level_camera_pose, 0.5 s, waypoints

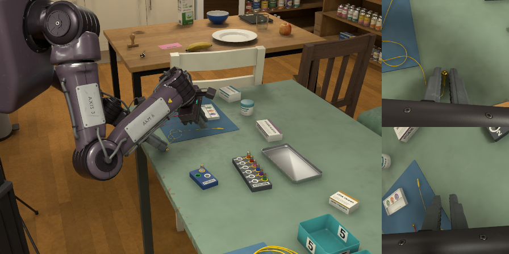R 30 630 1193, 40 82 40, -15 49 -86, 12. L -101 716 1196, 77 64 3, 5 0 -100, 12. Camera 731, -1 48 88, 100 2 0
R507657548540582540485549414012 L475679549577564503505500400012

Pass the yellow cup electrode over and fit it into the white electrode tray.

L475678549577564503505500400000
